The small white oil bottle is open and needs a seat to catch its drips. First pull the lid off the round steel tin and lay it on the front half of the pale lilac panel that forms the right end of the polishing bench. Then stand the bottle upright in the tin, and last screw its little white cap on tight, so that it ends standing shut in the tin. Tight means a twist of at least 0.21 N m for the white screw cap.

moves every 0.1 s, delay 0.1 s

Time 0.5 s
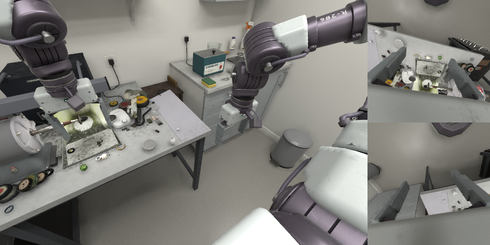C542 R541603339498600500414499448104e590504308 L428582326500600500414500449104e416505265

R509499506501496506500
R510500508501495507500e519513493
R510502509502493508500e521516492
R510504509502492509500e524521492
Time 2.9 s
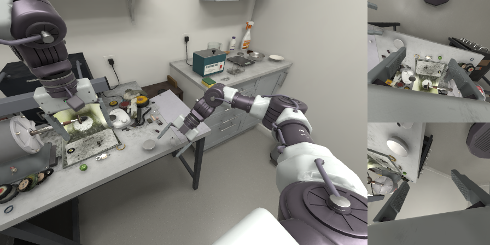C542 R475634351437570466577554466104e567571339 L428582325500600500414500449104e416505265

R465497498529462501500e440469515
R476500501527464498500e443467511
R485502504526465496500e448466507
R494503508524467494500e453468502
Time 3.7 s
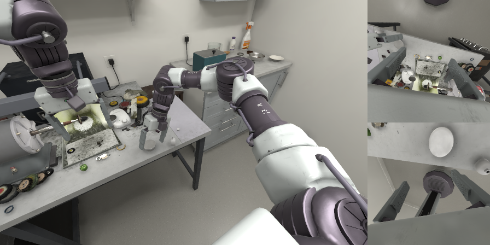C542 R463634357476595479558531575104e530546343 L428583325500600500414500449104e416505265

R511492519514479491500e473480492
R511490518512482492500e475483492
R510489516510485492500e478485492
R508490514508489493500e481487492
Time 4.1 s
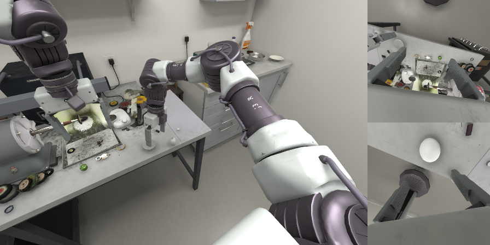C542 R467631365492599492536510593104e521537340 L428583325500600500414500449104e416504265

R506491510506491495500e484492494
R504494506504494496500
R503496503
hold
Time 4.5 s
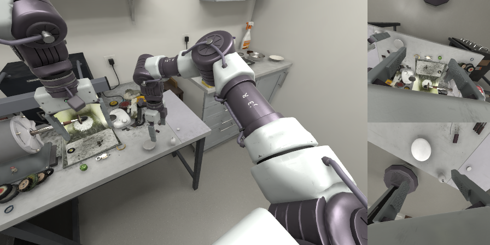C542 R469628370500600500525500597104e518534338 L428583325500600500414500449104e416504265

hold
R500499498
hold
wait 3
R500499497
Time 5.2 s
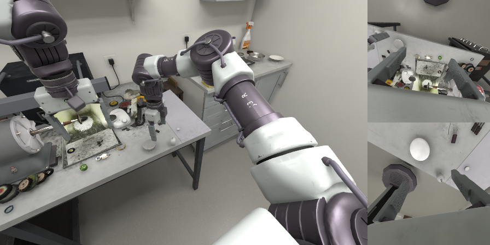C542 R469628370500600500525500597104e518534338 L428582325500600500414500449104e416504265

hold
R501498497
hold
hold
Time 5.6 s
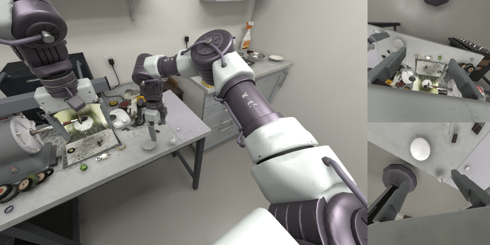C542 R470628369500600500525500597104e518534338 L428582325500600500414500449104e416504265

R499500499
R496504499
R491510499500499500492
R483519499
R476527500501500500487
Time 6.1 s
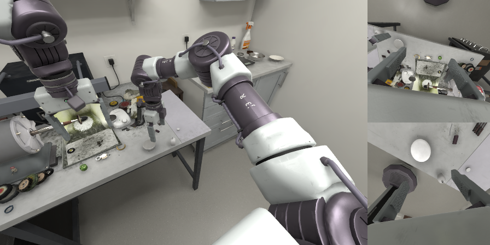C542 R467631370500600499525501597100e513537337 L428582325500600500414500449104e416504265

R473531499
R473530500
R480523499e470531489
R487514499
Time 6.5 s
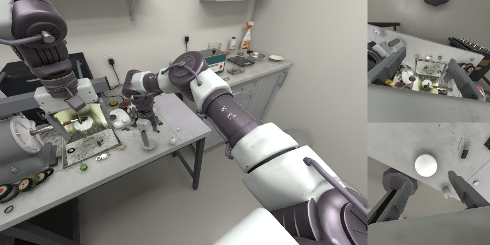C542 R456643370501600500525500597090e501549334 L428583325500600500414500449104e416504265

R495506499
R499502499500500500497
hold
hold
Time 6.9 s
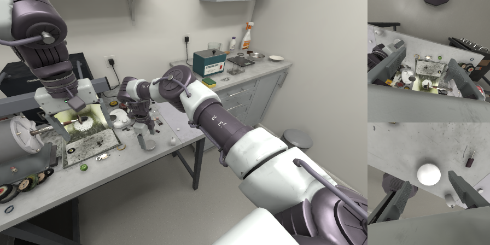C542 R454646370500600500525500597087e498552332 L428583325500600500414500449104e416505265

hold
hold
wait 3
R502499498
hold
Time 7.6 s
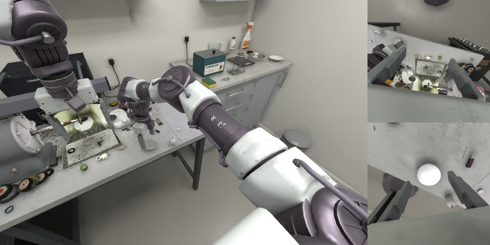C542 R454646370500600500525500597087e498552333 L428583325500600500414500449104e416505265

R502499498
hold
hold
R501505498 L501504498504508500500e494498494
R502511498500500500495 L502510497507517499500e485498488
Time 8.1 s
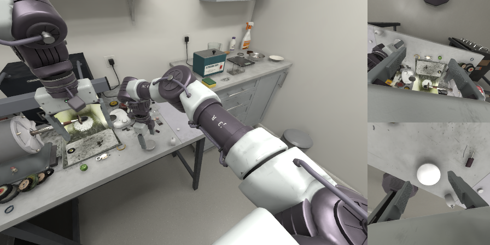C542 R454646370500600500525500597087e498552333 L428583325500600500413500450104e415504264

R502517497 L502514496508523499500
R501519497501500500493 L503514497509525499497
R501517498 L504515498510526500500
R501512499 L504515499511527501496
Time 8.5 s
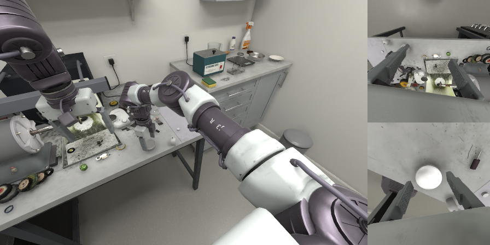C542 R454653370500600500525500597080e497557332 L429588325503599512402505481102e406505258

L505517499512530503500
R501501498500500501474 L505518500513531504500e481508490
L505518501514532505500
R502499498500500500500 L506518502515533507497
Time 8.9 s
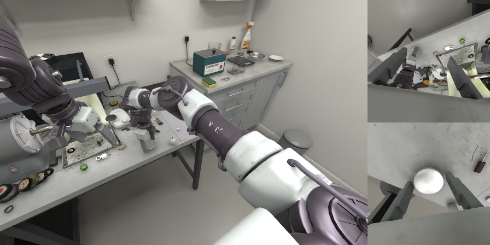C542 R454656370500600500525500597072e498558333 L431596325506596527403500524100e398508253

L506519503516533509500
L506519504516532510500
L506519505516532512500e486517499
L507519505517532513497e488518500
